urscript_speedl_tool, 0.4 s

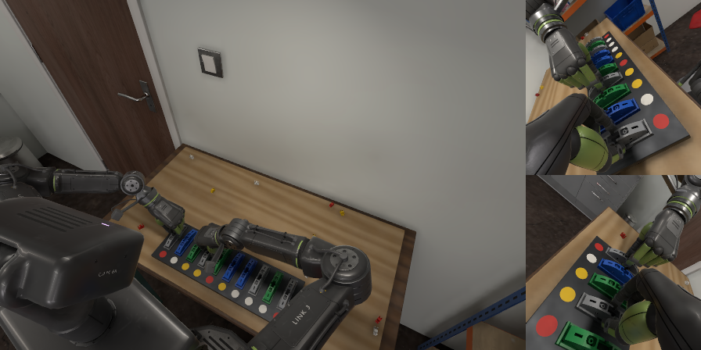R -180 835 424, -4 100 4, -87 -6 48, 2, tips 15 36 124, 16 61 125, 7 45 63, -10 43 56, -22 42 51. L -304 836 490, 3 100 -4, -91 4 42, 3, tips 16 -35 124, 16 -60 125, 6 -45 63, -10 -43 56, -22 -42 51. Base. Camera 883, -1 74 67, 100 1 0

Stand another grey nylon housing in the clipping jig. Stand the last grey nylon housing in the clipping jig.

speedl(in_tool([0.001, 0.001, 0.000, 0.00, 0.00, 0.00]), a=5) # right
rq_move(239) # right
set_thumb([-0.003, -0.049, 0.017]) # right
set_index([-0.008, 0.052, 0.016]) # right
set_middle([0.000, 0.000, 0.000]) # right
set_ring([0.000, 0.000, 0.000]) # right
set_little([0.000, 0.000, 0.000]) # right
speedl(in_tool([0.000, 0.000, 0.000, 0.00, 0.00, 0.00]), a=5) # left
rq_move(238) # left
set_thumb([-0.007, 0.051, 0.015]) # left
set_index([-0.008, -0.048, 0.015]) # left
set_middle([0.000, 0.000, 0.000]) # left
set_ring([0.000, 0.000, 0.000]) # left
set_little([0.000, 0.000, 0.000]) # left
set_base([0.000, 0.000, 0.000])
